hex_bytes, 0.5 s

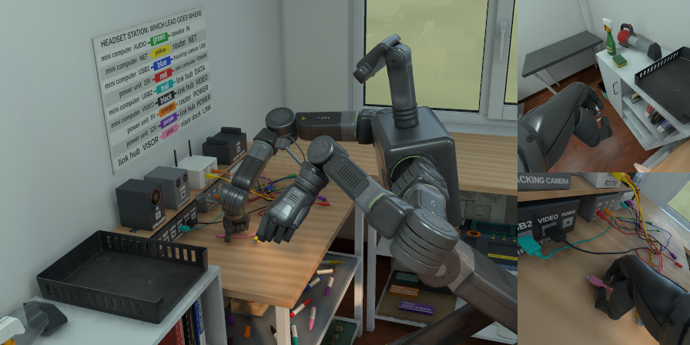R -143 911 1682, -17 99 2, 15 1 99, 6, tips 18 32 106, 18 63 108, 6 43 74, -10 40 66, -21 39 60. L -13 639 1179, -34 91 23, 57 0 82, 7, tips 17 -31 107, 18 -62 108, 6 -43 74, -10 -40 66, -22 -39 60. Base. Camera 907, -2 38 92, 100 6 0

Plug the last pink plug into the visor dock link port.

8018077FE800800800FFF8068437F98107987FD800800800800800800800800800800800800800800800EEC800800800800800800800800800800800800800800800800800800
